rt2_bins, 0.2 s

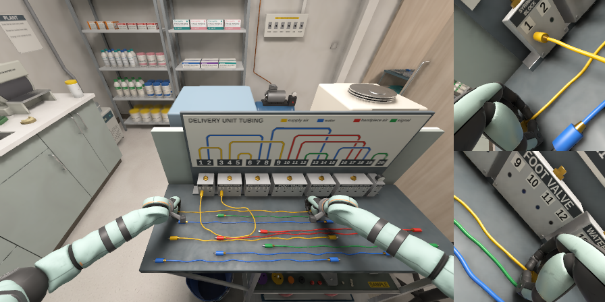R 468 -340 0, 0 0 -100, 100 2 0, 0, tips 15 31 90, 16 45 92, 6 37 59. L 468 203 -2, 0 0 -100, -100 1 0, 0, tips 15 -31 90, 16 -45 92, 6 -37 59. Base. Head 0 38. Camera 94 -1 642, 77 0 -64, 0 -100 0

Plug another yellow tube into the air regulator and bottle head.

0 128 128 128 128 128 128 255 128 128 128 128 128 128 128 128 127 128 128 128 128 128 128 254 128 128 128 128 128 128 128 128 127 128 128 128 128 128
